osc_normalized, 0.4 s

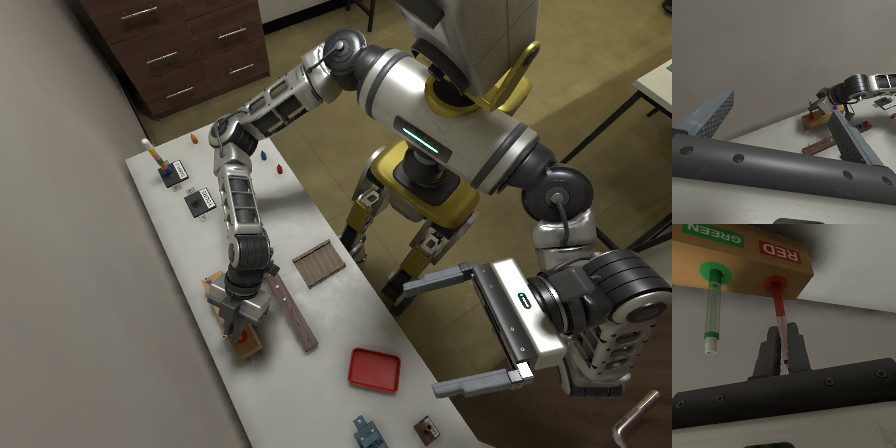R 566 -67 922, 61 20 -77, -31 95 0, 9. L 383 189 1244, 77 -56 -31, -64 -71 -30, 110. Base. Camera 499 133 1634, -34 -27 -90, -67 74 3

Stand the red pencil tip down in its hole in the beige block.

[-0.048, -0.015, -0.100, 0.060, -0.179, -0.001, 1.00, 0.000, 0.000, 0.000, 0.000, 0.000, 0.000, -1.00, 0.000, 0.000, 0.000]
